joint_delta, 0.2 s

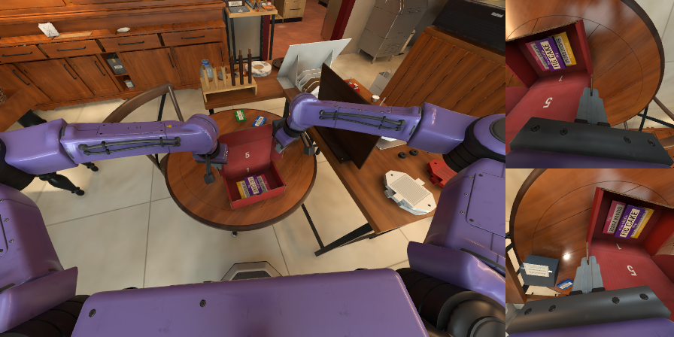R joints 112 43 66 104 -62 -74 41, 543 -137 180, 23 17 -96, -60 80 0, 2. L joints 112 38 69 116 -69 -84 94, 482 92 180, 28 -3 -96, 13 99 0, 2. Torso joints 720. Base. Head -4 55. Camera 122 -5 659, 57 -4 -82, -7 -100 0

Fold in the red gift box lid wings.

R555436446520477500818499 L545397458449555472781498 E500500
